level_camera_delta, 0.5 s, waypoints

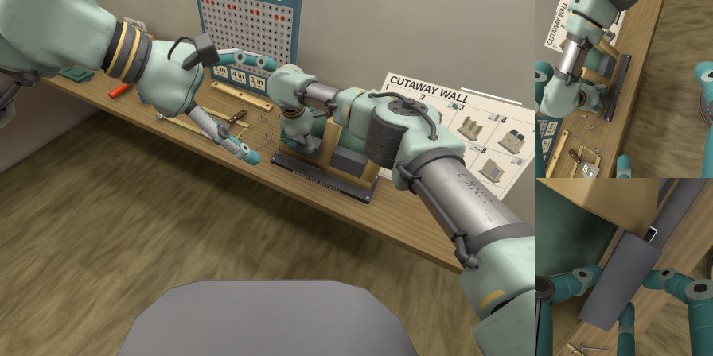R 109 551 575, 27 94 21, -47 32 -82, 42, tips 0 -33 146, 21 16 145, -21 16 145. L -38 250 320, 71 67 22, 20 10 -97, 142, tips 0 82 147, 71 -41 147, -71 -41 147. Base. Head 0 52. Camera 690, 0 79 62, 100 0 0

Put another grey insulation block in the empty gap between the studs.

R507520516500500500485t500510497i496494498m504495498 L500500500500500500500 B500501500
